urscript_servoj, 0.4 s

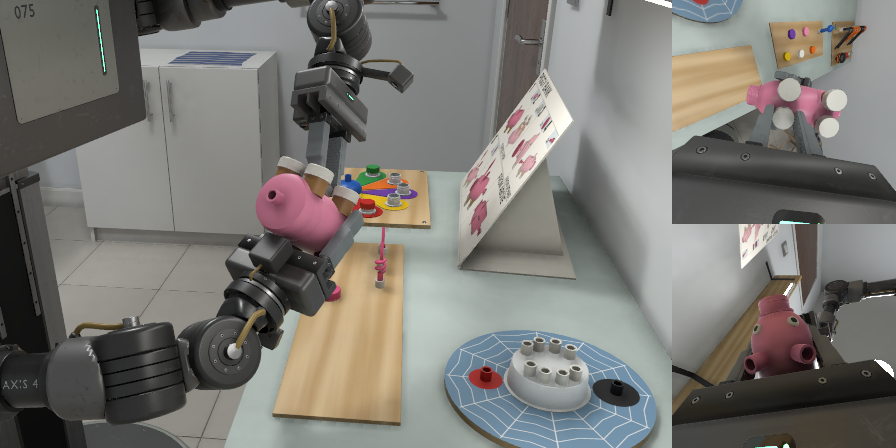R joints 26 22 -17 88 -44 37 36, 571 -102 1000, 24 87 42, -97 26 1, 65. L joints 99 15 -92 95 -47 5 -14, 559 -83 1034, 15 -65 -74, -21 -76 62, 29. Torso joints 700. Camera 832 -777 1305, -32 86 -40, 94 35 1
servoj([0.4498, 0.3871, -0.2965, 1.5414, -0.7734, 0.6470, 0.6316]) # right
rq_move(105) # right
servoj([1.7341, 0.2551, -1.6119, 1.6525, -0.8234, 0.0864, -0.2381]) # left
rq_move(187) # left
set_torso([0.700])

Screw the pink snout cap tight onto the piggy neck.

servoj([0.4520, 0.3910, -0.3004, 1.5372, -0.7775, 0.6556, 0.6258]) # right
rq_move(127) # right
servoj([1.7354, 0.2571, -1.6111, 1.6529, -0.8246, 0.0886, -0.2385]) # left
rq_move(150) # left
